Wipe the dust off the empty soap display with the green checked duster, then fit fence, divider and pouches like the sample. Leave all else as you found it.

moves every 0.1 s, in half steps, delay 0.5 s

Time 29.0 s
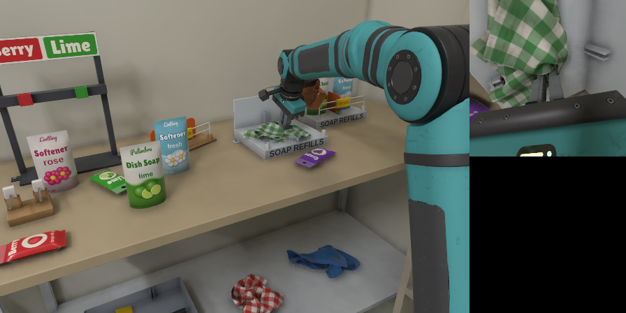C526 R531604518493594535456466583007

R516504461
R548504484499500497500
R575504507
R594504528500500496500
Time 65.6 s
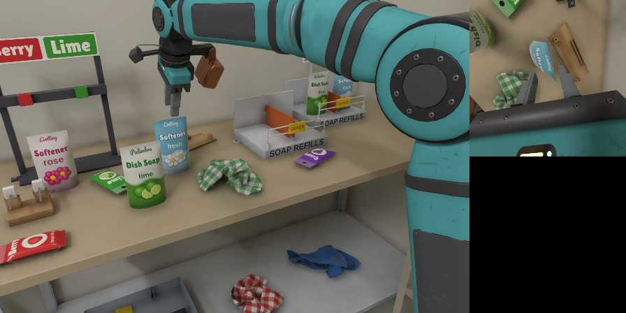C526 R458568467482594528461467586038

R498522504502498501500
R497538507
R492550512
R491554514
R491554515
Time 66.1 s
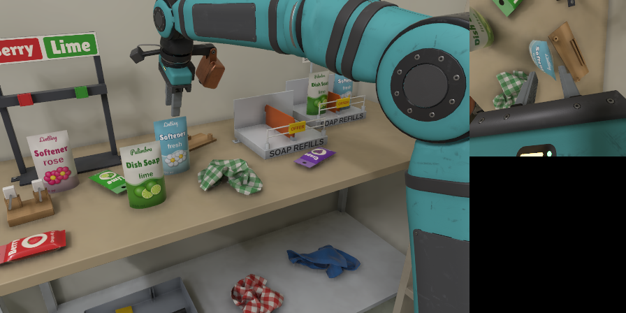C526 R458569468482594528461467586038

R492548512
R495538511
R497524507
hold
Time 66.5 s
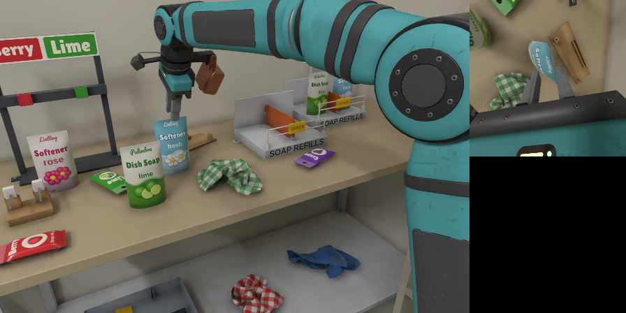C526 R457575469481594528460466585027

hold
hold
hold
hold
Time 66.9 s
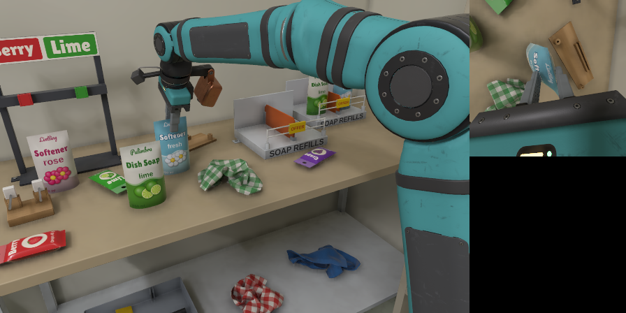C526 R456582471481594528460466585027

R503498499500500500497
hold
R503498499500500500497
hold
R501496498500500500497
hold
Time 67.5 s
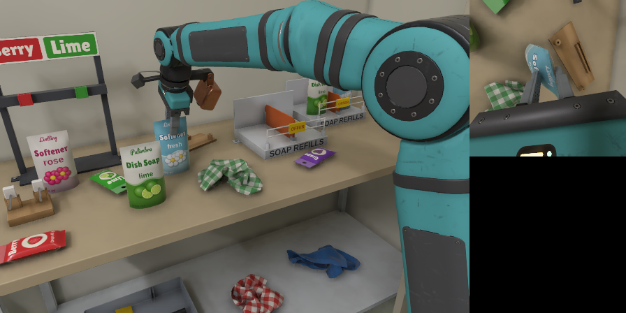C526 R455584472481594528460466585027

R501496498502500501497
hold
R503498499500500500497
hold
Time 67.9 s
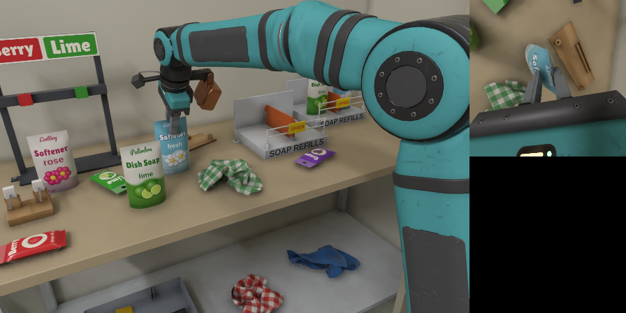C526 R456584472481594528460467585019

R503498499500500500497
hold
R504496497500500500497
hold
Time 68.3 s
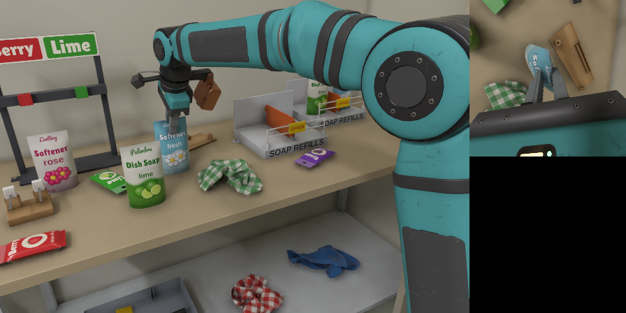C526 R455584472481594529460466585015

R503496499
R503496499500500500497
R503492499
R504484500
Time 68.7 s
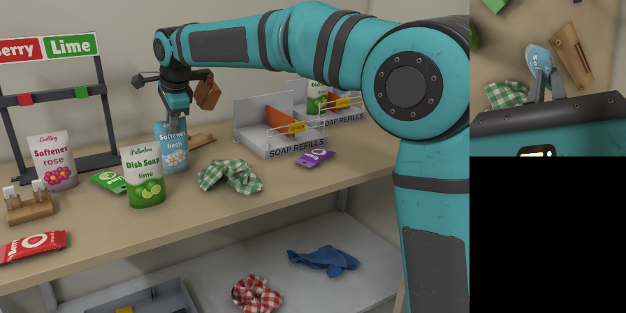C526 R455584472481594528460466585011

R510470502
R519454507
R529432514
R542410520
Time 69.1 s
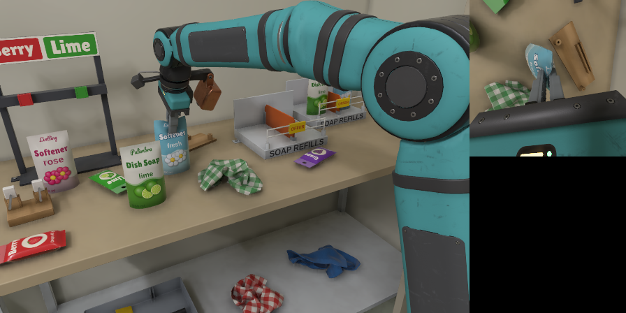C526 R455584472481594528460467585008

R553392525
R565378531
R573370537
R579368539
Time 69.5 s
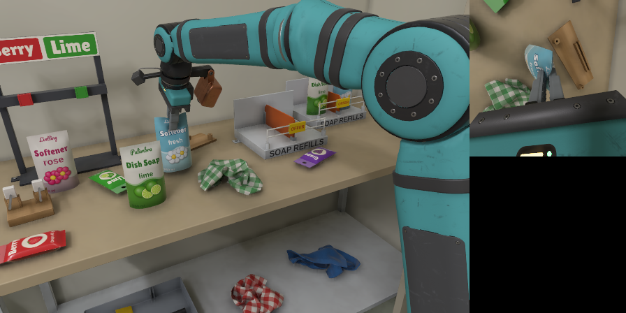C526 R457580472482594528460467585008

R582370541
R586374543
R592380545
R599388548500500500500
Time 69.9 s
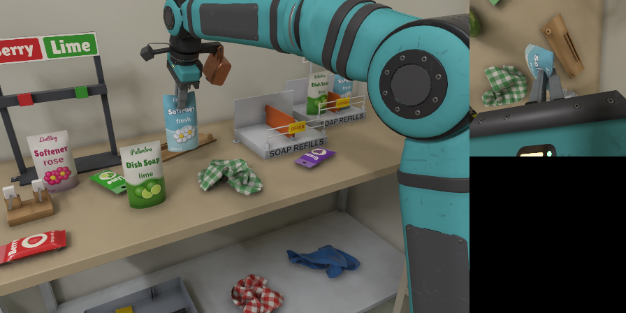C526 R465564476481594528460467585007

R602402550
R602418550
R602436550
R602454550500500500500
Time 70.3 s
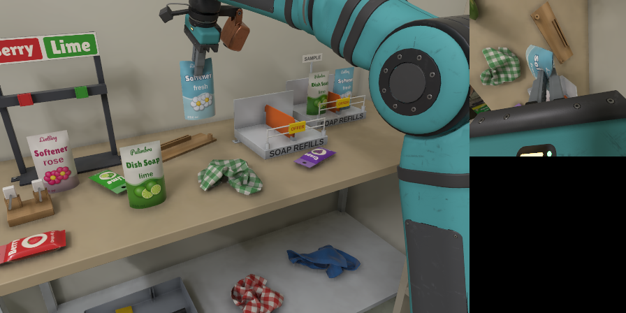C526 R477544483481594528460467585007

R601476549
R600496551
R600512551
R606528552
